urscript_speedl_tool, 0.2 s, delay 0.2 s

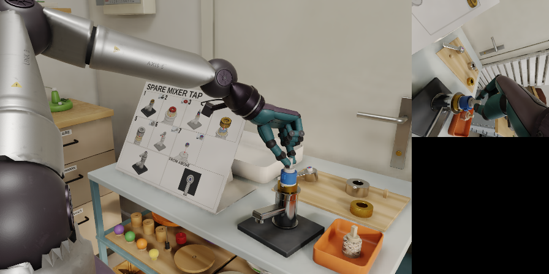R 176 291 696, 38 87 -33, 75 -7 66, 0, tips 15 36 124, 16 55 126, 6 45 64, -10 42 57, -22 41 52. Base. Camera 462, 0 32 95, 100 1 0

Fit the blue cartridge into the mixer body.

speedl(in_tool([0.024, -0.005, 0.046, 0.00, 0.00, 0.00]), a=5)
rq_move(254)
set_thumb([0.000, 0.000, 0.000])
set_index([0.000, 0.000, 0.000])
set_middle([0.000, 0.000, 0.000])
set_ring([0.000, 0.000, 0.000])
set_little([0.000, 0.000, 0.000])
set_base([0.000, 0.000, 0.00])
